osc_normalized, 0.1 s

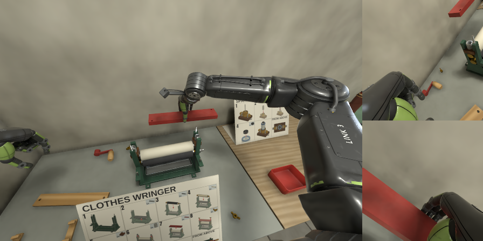R 570 -149 304, 1 1 -100, 100 -6 1, 51, tips 16 15 125, 21 81 125, 4 81 125, -12 81 122, -27 76 109. L 434 344 338, 0 -1 -100, -91 42 0, 21, tips 15 -21 124, 15 -73 125, 6 -43 74, -10 -40 66, -21 -39 59. Base. Head -14 40. Camera 106 -20 670, 75 -19 -64, -25 -97 0

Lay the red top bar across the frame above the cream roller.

[-0.080, 0.104, 0.044, -0.001, -0.005, 0.002, 0.24, 0.000, 0.000, 0.000, 0.000, 0.000, 0.000, 0.000, 0.000, 0.000, 0.000, 0.000, 0.000, 0.000, 0.000, 0.000, 0.000, 0.000, 0.000, 0.000, 0.000, 0.000, 0.56, 0.000, 0.000, 0.000, 0.000, 0.000, 0.000, 0.000, 0.000, 0.000, 0.000, 0.000, 0.000, 0.000, 0.000, 0.000, 0.000, 0.000, 0.000, 0.000, 0.000]
